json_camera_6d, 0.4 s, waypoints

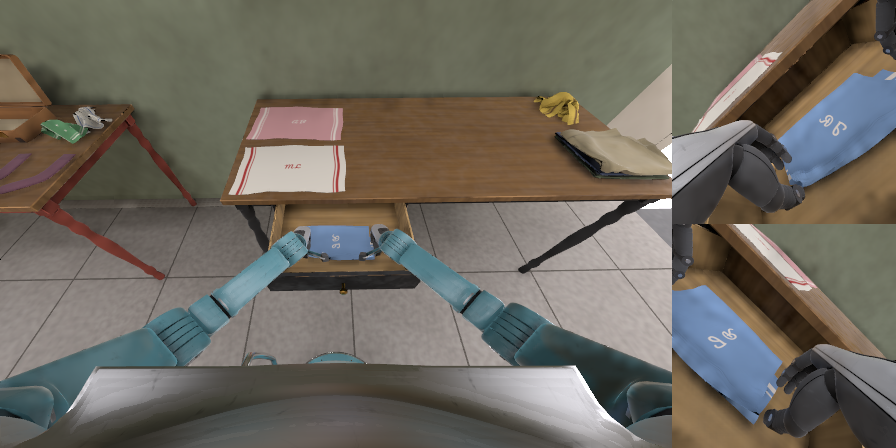R 136 78 777, 0 56 83, -3 -83 56, 35, tips 15 22 124, 21 71 126, 4 72 126. L -102 85 773, 0 56 83, 3 83 -56, 35, tips 15 -22 124, 21 -71 126, 4 -72 125. Base. Head 0 55. Camera 1400, 0 -57 -82
{"right": {"position": [0.136, 0.078, 0.777], "rotation": [-1.000, 0.027, -0.016, -0.031, -0.830, 0.557], "gripper": 0.035, "thumb": [0.015, 0.022, 0.124], "index": [0.021, 0.071, 0.126], "middle": [0.004, 0.072, 0.126]}, "left": {"position": [-0.102, 0.085, 0.773], "rotation": [0.999, -0.028, 0.018, 0.034, 0.828, -0.560], "gripper": 0.035, "thumb": [0.015, -0.022, 0.124], "index": [0.021, -0.071, 0.126], "middle": [0.004, -0.072, 0.125]}, "base": [0.000, 0.000, 0.000], "head": [-0.001, 0.960]}

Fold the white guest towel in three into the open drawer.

{"right": {"position": [0.141, 0.045, 0.747], "rotation": [-1.000, 0.028, -0.015, -0.031, -0.856, 0.516], "gripper": 0.035, "thumb": [0.015, 0.021, 0.124], "index": [0.021, 0.072, 0.125], "middle": [0.004, 0.072, 0.125]}, "left": {"position": [-0.108, 0.052, 0.742], "rotation": [0.999, -0.026, 0.021, 0.033, 0.855, -0.517], "gripper": 0.035, "thumb": [0.015, -0.021, 0.125], "index": [0.021, -0.071, 0.126], "middle": [0.004, -0.072, 0.125]}, "base": [0.000, 0.000, 0.000], "head": [-0.001, 0.959]}
